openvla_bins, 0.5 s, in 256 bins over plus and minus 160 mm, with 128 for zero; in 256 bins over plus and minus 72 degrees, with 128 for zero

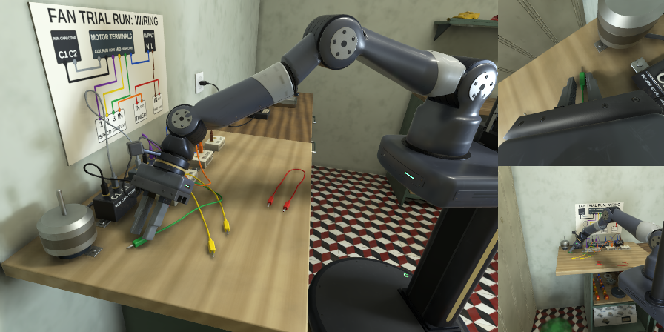R -202 123 541, -34 92 -18, -88 -25 40, 22. Base. Camera 388, 6 -89 -44

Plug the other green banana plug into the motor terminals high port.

127 135 131 128 128 128 51 128 128 128
